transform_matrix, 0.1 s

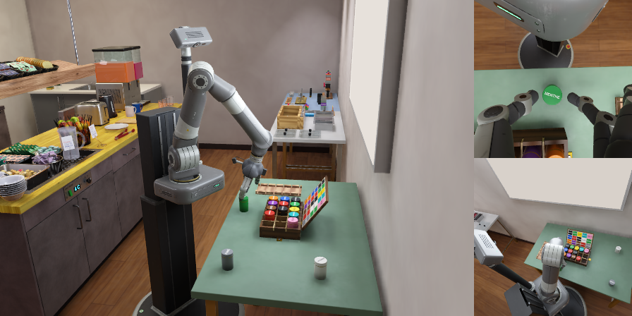R 244 195 95, -30 -13 -95, -44 90 1, 54, tips 0 -40 175, 30 125 157, 0 38 178, -30 125 157. Base. Camera 1391 -1097 864, -64 70 -33, 74 67 -3
matrix: -0.847 -0.440 -0.298 0.244 -0.420 0.898 -0.131 0.195 0.325 0.015 -0.945 0.095; gripper: 0.054; thumb: 0.000 -0.040 0.175; index: 0.030 0.125 0.157; middle: 0.000 0.038 0.178; ring: -0.030 0.125 0.157
base: 0.000 0.000 0.000

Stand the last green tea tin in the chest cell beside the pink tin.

matrix: -0.847 -0.441 -0.298 0.243 -0.421 0.898 -0.131 0.195 0.325 0.015 -0.946 0.091; thumb: 0.000 -0.038 0.176; index: 0.030 0.124 0.157; middle: 0.000 0.036 0.178
